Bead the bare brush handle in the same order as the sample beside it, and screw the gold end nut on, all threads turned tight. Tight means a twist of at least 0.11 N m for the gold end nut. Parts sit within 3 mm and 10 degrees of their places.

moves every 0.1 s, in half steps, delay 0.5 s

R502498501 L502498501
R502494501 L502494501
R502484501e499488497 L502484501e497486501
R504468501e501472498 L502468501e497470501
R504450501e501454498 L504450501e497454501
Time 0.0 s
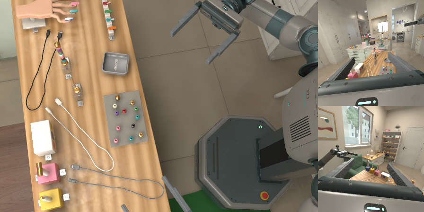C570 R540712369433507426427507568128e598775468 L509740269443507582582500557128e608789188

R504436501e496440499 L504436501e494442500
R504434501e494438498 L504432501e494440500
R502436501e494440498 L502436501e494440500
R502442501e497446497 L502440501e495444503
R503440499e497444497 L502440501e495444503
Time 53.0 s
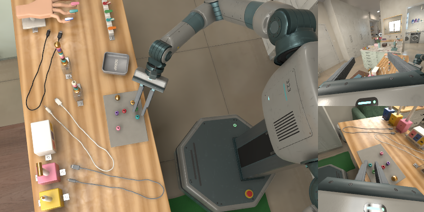C570 R507815350473569433407500538027e586776454 L491707241430507571571500570128e602756178

R496536486
R498534493
R503522499
hold
R501502503
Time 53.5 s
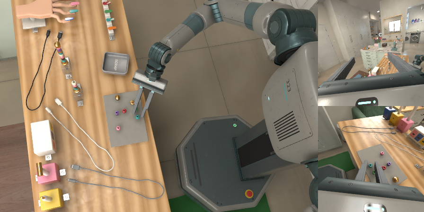C570 R506819347473569433407500538027e586779451 L491707241430507571571500570128e602756178

R501500503500500500473
hold
hold
hold
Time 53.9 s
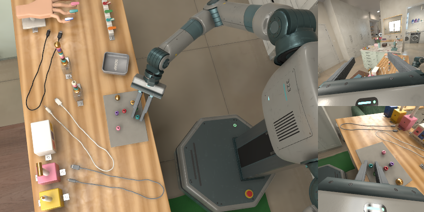C570 R506824346473569433407500538027e586781449 L491707241430507571571500570128e602756178

hold
hold
R500486500500502500500
R499470502500506500500
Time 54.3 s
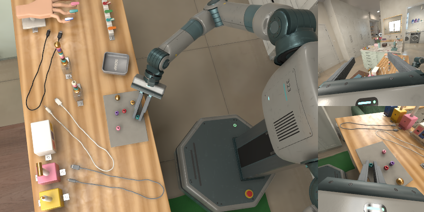C570 R505824347473569433407500538017e586781449 L491707240430507571571500570128e602756178

R497442501500510500500
R494416504500516500500
R483392507500518500500
R468376512500522500500
R447376520500526500500
R430380527500530500500
R415390532498532499500
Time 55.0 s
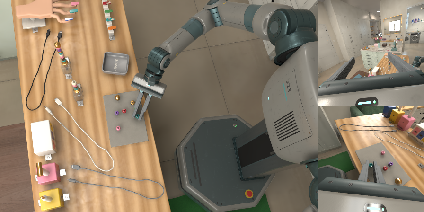C570 R505817347470570435409500542017e586780450 L491707241430507571571500570128e602756178

R406398536500532500500
R398404539499530502500
R395406541499528502500
R395408541499528502500
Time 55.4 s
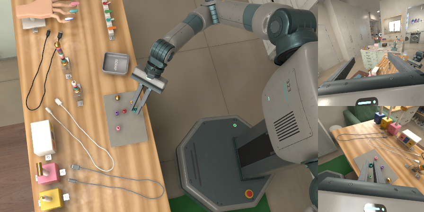C570 R499800349463570439415500552017e579777450 L491707240430507571571500570128e602756178

R398410539500528500500
R403420537500530500500
R409432537500530500500
R409450537500526500500
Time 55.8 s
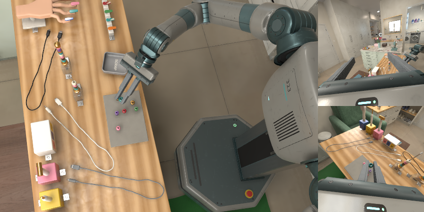C570 R484784355453570446425500566017e567773447 L491707241430507571571500570128e603756178

R407462538501522503500e450478466
R402476539501518503500
R402488539501518503500
R420496532499516502500
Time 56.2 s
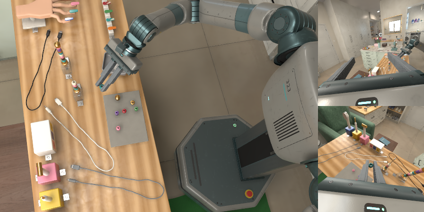C570 R467770361445570454436501577017e555767443 L491707241430507571571500570128e603756178

R442500522500512500500
R470502515
R487498508
R499498504499502502500
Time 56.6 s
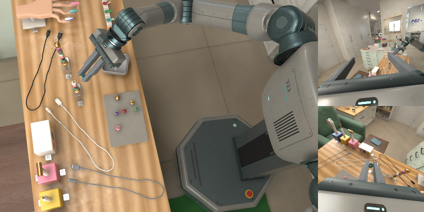C570 R452765367440570461446500584017e547763438 L491707240430507571571500570128e603756178

hold
hold
hold
R502510501
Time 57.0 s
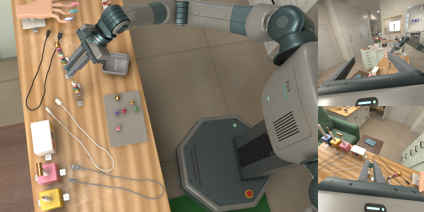C570 R442765371438570465451500587017e545762436 L491707240430507571571500570128e603756178

R502522501
R501534503
R501538503
R501536503
